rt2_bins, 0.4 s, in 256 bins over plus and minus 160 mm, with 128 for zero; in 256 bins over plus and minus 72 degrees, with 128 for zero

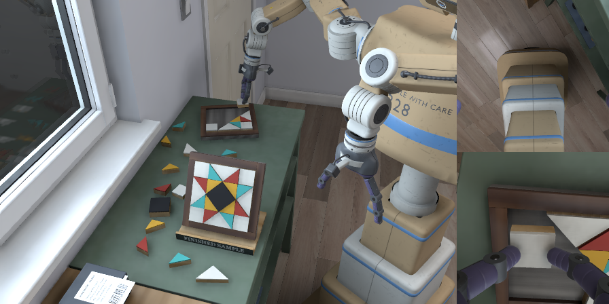R 1 -714 899, 17 -12 -98, 60 80 1, 23, tips 0 -19 146, 0 21 147. L 346 -11 1073, 0 0 -100, 0 -100 0, 126, tips 0 75 146, 0 -74 147. Base. Camera 985 342 1730, -52 -61 -60, -75 66 -3

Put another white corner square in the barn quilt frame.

0 125 125 127 127 128 125 238 128 125 129 128 131 129 128 128 128 128 128 128 0 128 128 128 128 128 128 128 128 128
